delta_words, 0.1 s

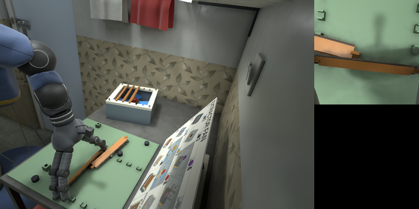R -182 491 388, 29 95 -12, -31 -2 -95, 152, tips 0 -107 167, 15 103 170, -15 105 169. Base. Camera 521, 6 50 86, 99 -11 0

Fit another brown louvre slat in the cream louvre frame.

R up 2t500502501i500499501m500496502 B500500500
